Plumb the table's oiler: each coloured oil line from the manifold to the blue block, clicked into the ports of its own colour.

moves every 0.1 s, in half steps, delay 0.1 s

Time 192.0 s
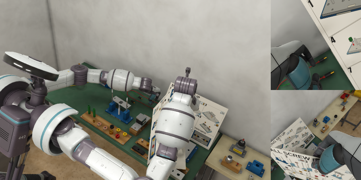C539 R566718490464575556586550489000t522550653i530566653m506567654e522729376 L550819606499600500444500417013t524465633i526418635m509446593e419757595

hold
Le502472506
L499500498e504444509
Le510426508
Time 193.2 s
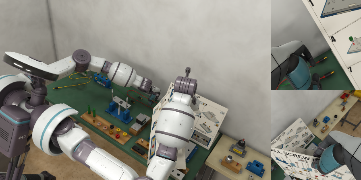C539 R566718490464575556586550489000t522550653i530566653m506567654e522730376 L549820606500600500444500417013t524465633i526418635m509446593e425726593

Le524444464
Le525448462
hold
hold
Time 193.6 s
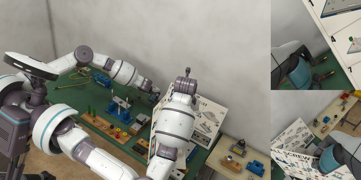C539 R566718490464575556586550489000t522550653i530566653m506567654e522730376 L549820606500600500444500417013t524465633i526418635m509446593e430714586

L500500500
hold
hold
L502512496
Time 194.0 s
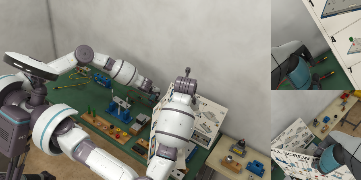C539 R566718490464575556586550489000t522550653i530566653m506567654e522730376 L549820606500600500444500417013t524465633i526418635m509446593e430713585

L505524497
L507542496e503546505
L506550498e502562511
L506558498e496572512
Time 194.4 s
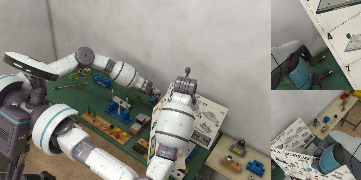C539 R566718490464575556586550489000t522550653i530566653m506567654e522730376 L550824605500600500444500417013t524465633i526418635m509446593e431718585

L506554498e498570508
L503548498e496564508
L502536499e493552507
L500526500e493540507
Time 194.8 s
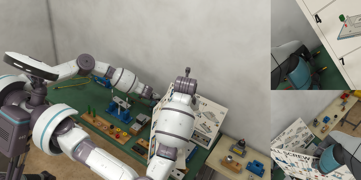C539 R566718490464575555586550488000t522550653i530566653m506567654e522730376 L551835605499600500444499417013t524465633i526418635m509446593e431732587

L500522500e493532504
L498514501
hold
hold
